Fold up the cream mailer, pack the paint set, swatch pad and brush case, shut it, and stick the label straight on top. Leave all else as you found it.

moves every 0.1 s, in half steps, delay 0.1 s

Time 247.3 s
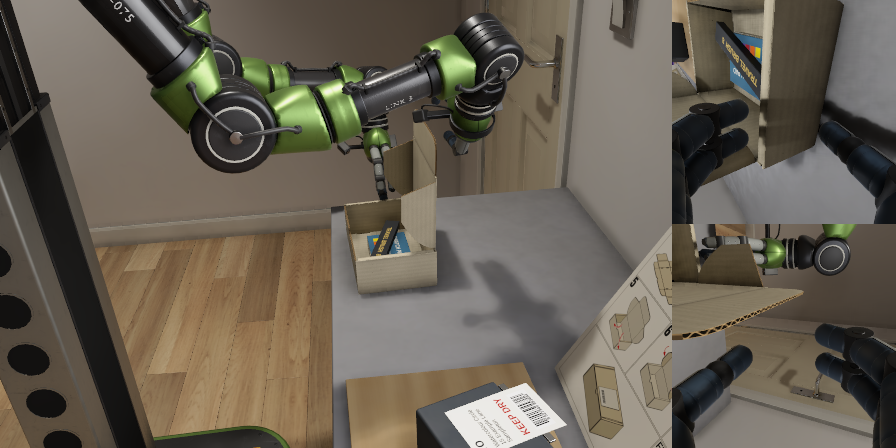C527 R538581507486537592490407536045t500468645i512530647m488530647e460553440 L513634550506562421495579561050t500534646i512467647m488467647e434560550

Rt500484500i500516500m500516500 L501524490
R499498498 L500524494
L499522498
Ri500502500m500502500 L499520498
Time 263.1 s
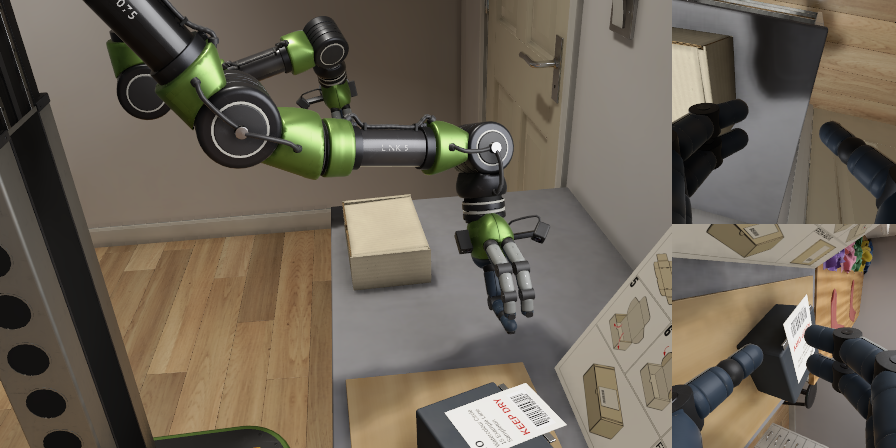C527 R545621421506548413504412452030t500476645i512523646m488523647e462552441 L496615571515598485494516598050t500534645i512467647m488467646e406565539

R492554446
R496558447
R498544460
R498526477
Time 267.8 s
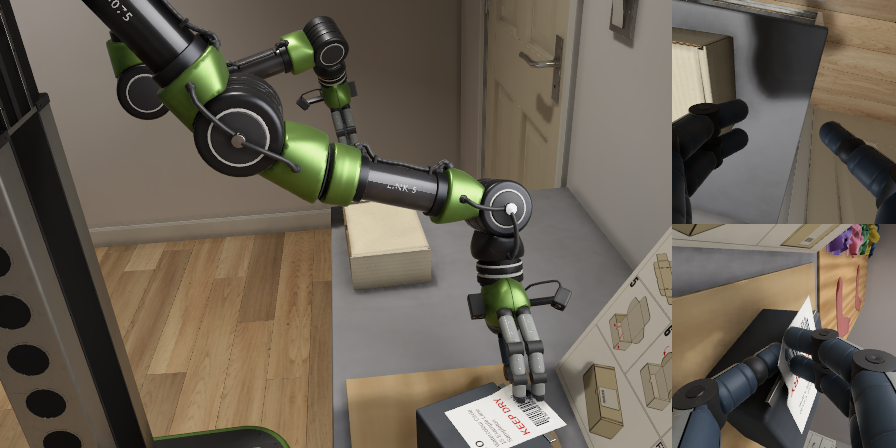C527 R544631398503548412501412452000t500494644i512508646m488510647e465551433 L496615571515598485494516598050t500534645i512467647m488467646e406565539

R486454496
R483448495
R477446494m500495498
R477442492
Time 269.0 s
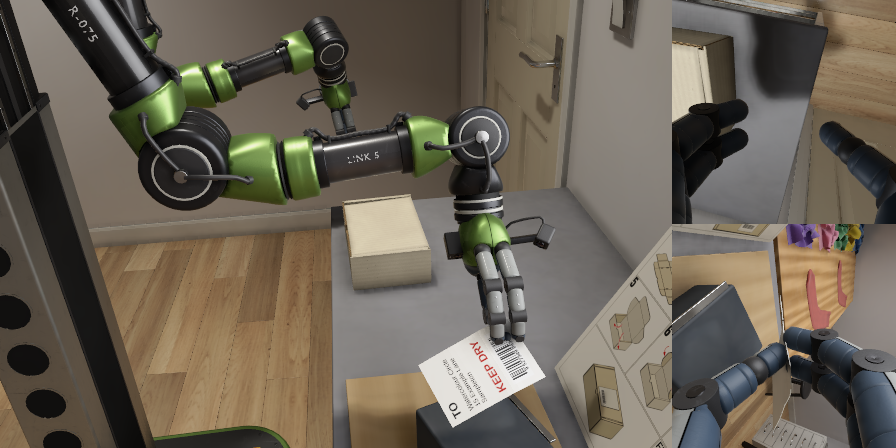C527 R536605395503548413501412452000t500494644i512508646m488508646e448559431 L496615571515598485494516598050t500534645i512467647m488467646e406565539

hold
hold
R492500523503484503500 Lt500504500i500496500m500496500
R484500543505470505500 Lt500513500i500487500m500487500
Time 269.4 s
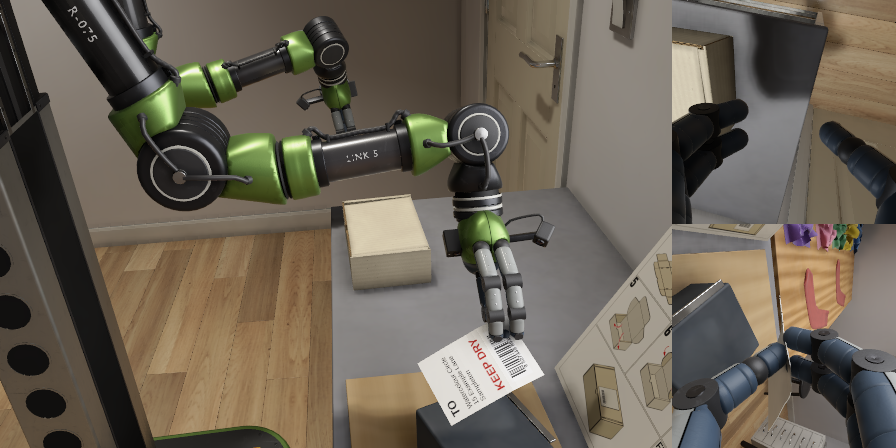C527 R535604395503548412501412452000t500494644i512508646m488508646e448559430 L496615571515598485494516598050t500534645i512467647m488467646e406565539

R478500560509456506500 Lt500520500i500480500m500479500
R476498566509452506500 Lt500525500i500475500m500475500
R475498568508450508500 Lt500526500i500473500m500474500
R475498568508450508500 Lt500518500i500478499m500479499
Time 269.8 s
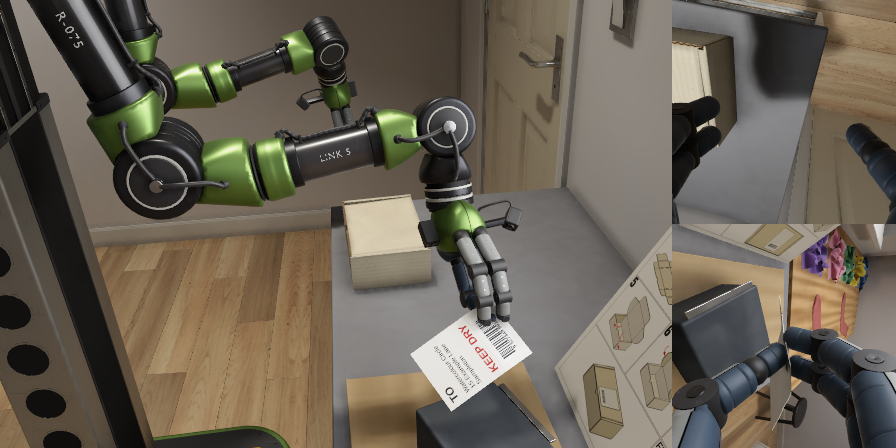C527 R533604403518552416513414450000t500494644i512508646m488508646e439562431 L496615571515598485494516598090t500554646i512448647m488447647e406565539

R476498566508452508500 Lt500512499i500488499
R476500566508452508500 Lm500495500
R476500566508452508500
R476500566508450508500
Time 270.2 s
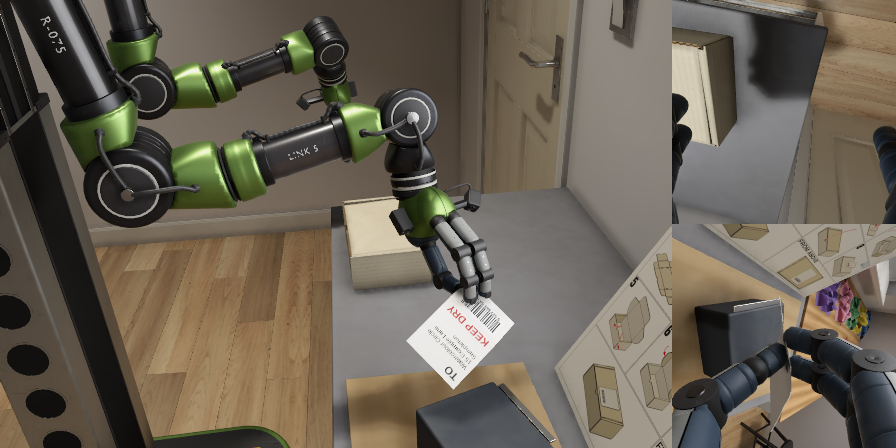C527 R530604415539557428533418453000t500494644i512508646m488508646e430564431 L496615571515598485494516598126t500575645i512426646m488426646e406565539

R476498566509450506500
R476500566507450504500
R477500564507450504500
R477500564507450504500
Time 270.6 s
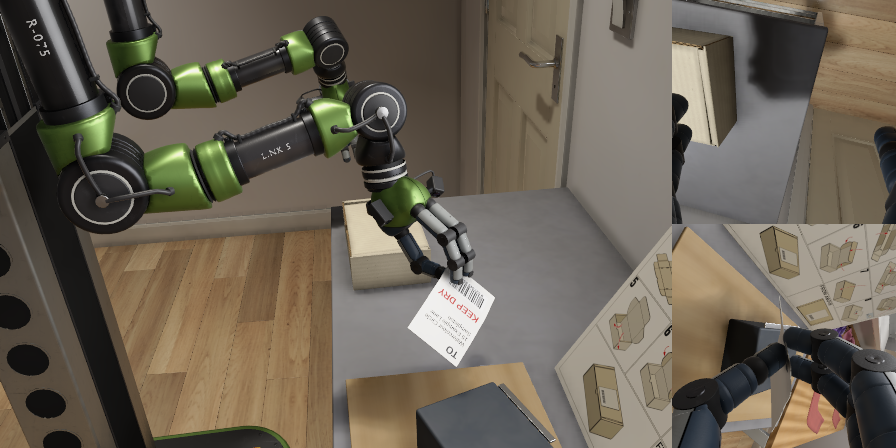C527 R527604427555562444548421461000t500494644i512508646m488508646e422565430 L496615571515598485494516598126t500575645i512426646m488426647e406565539

R477500564508450502500
R476500566508450502500
R478500565506450502500
R478500565506450502500
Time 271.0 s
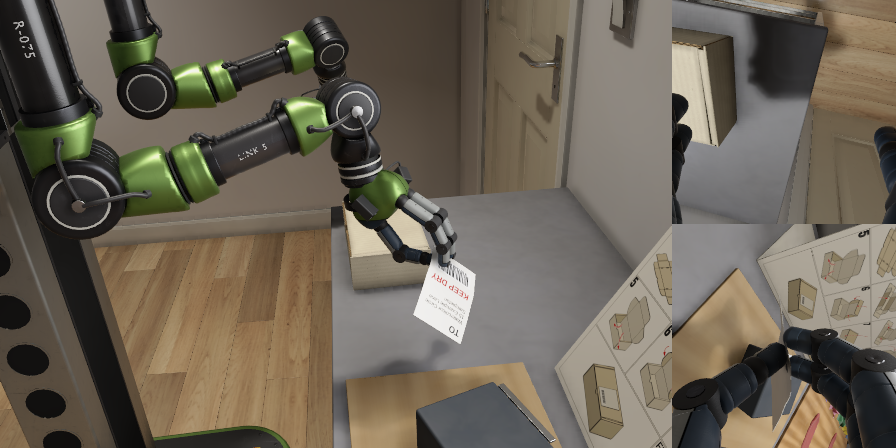C527 R523605438567564464559424473000t500494644i512508646m488508646e415565428 L496615571515598485494516598126t500575645i512426646m488426647e406565539

R478500565506448502500
R478500565506448502500
R478498565506448500500
R478500565506450500500
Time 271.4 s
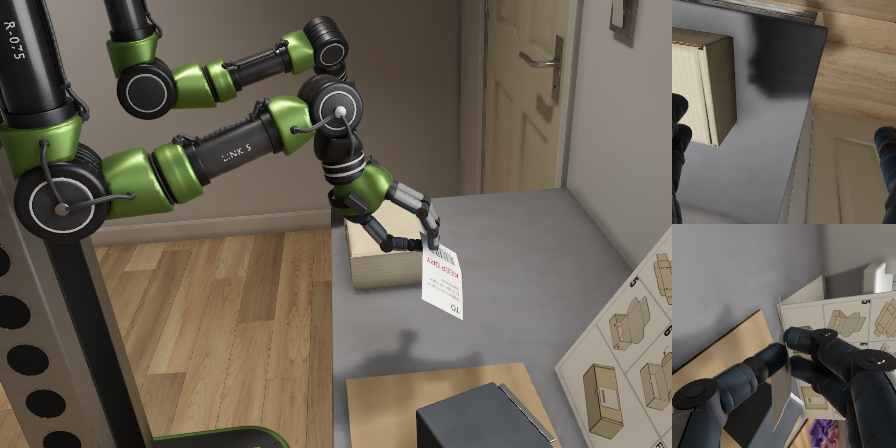C527 R521605449574566486565425489000t500494644i512508646m488508646e410565427 L496615571515598485494516598126t500575645i512426646m488426647e406565539

R478500565507450498500
R478500565507450498500
R478500565507450496500
R480500567505450495500
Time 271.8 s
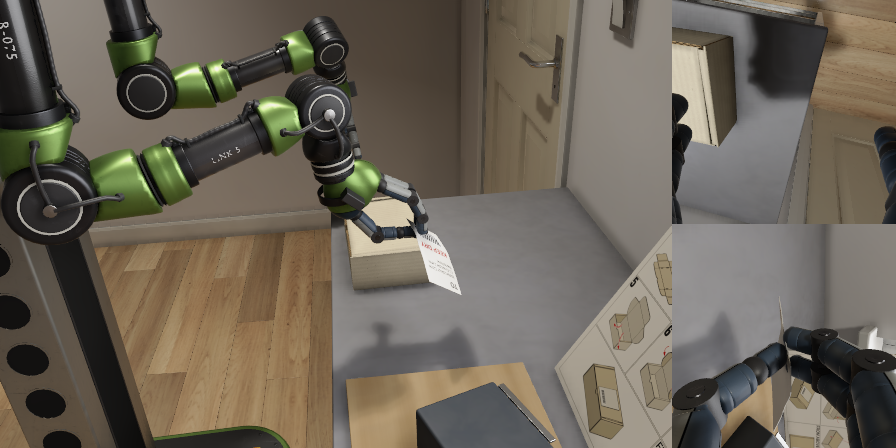C527 R517605460575565509565424504000t500494644i512508646m488508646e407565426 L496615571515598485494516598126t500575645i512426646m488426647e406565539

R480502565505448495500
R480502565505448495500
R480502565507450496500
R480500567508450494500
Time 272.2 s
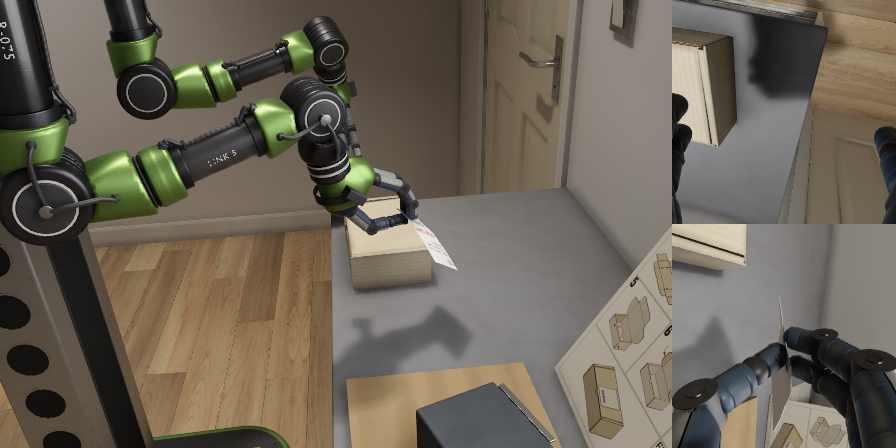C527 R514605471571563532560422520000t500494644i512508646m488508646e406565425 L496615571515598485494516598126t500575645i512426646m488426647e406565539

R480500567506450491500
R480500565506450491500 L501500496498500501500
R480500565506450491500 L522510479493502504500
R482500566507450489500 L546520461487504509500
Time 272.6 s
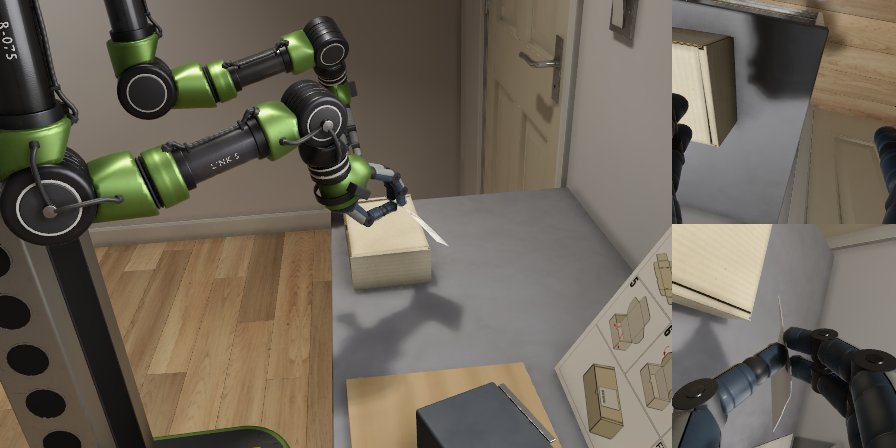C527 R511606483561559553549419533000t500494644i512508646m488508646e406565425 L496615570514598484494517598126t500575645i512426646m488426647e406565539

R482500568507450489500 L567528443482504512500
R482502568507450489500 L575532437480504513500
R482502568507450489500 L575532435479504515500
R482500568507450489500 L570530438480504513500
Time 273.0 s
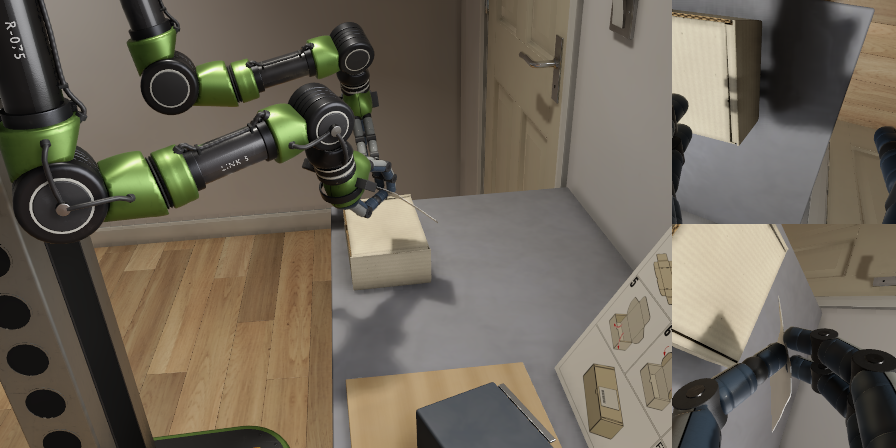C527 R508606494547553570534416541000t500494644i512508646m488508646e409565426 L507620562508596475495526597126t500575645i512426646m488426647e417565541

R482500568508450488500 L549520455485504510500
R480504565507454489500 L528510474
R481520547505466491500
R479538523
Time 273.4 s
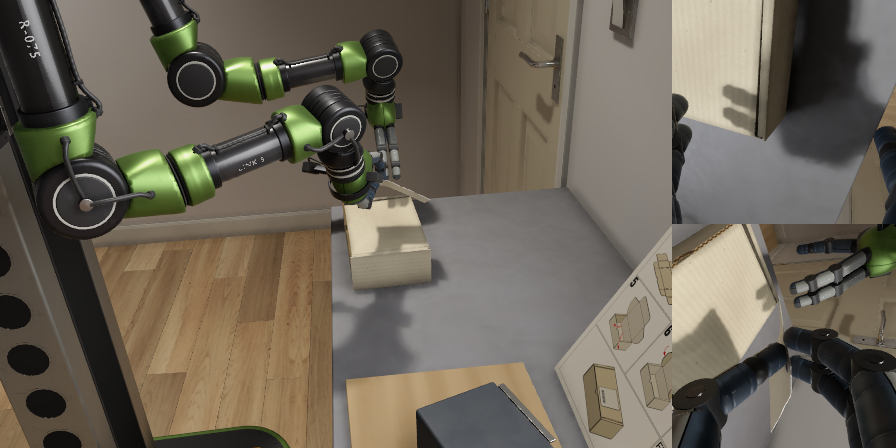C527 R506606506529548583517412545000t500494644i512508646m488508646e414565428 L515624555501594467495533594126t500575645i512426646m488426647e429562542

R479552507
R480558499
R482558497
R486554498
